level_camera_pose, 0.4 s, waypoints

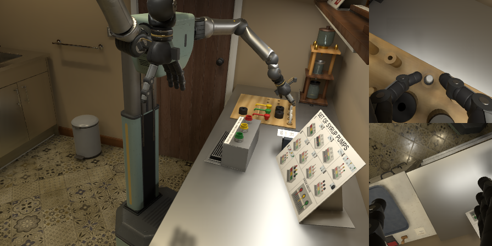R -56 305 828, 0 100 0, 58 0 82, 126, tips 0 -75 145, 23 74 147, 0 74 147, -23 74 147. L 678 672 1685, 61 79 7, 11 0 -99, 24, tips 0 22 145, 23 -101 131, 0 -20 147, -23 -102 129. Base. Camera 1626, 2 44 90, 100 -3 0
R486576457500600500558500582126t500500500i500500500m500500500r500500500 L670668671561579507511500401024t500500500i500500500m500500500r500500500 B500500500

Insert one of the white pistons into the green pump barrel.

L670671672i500497497m500500501
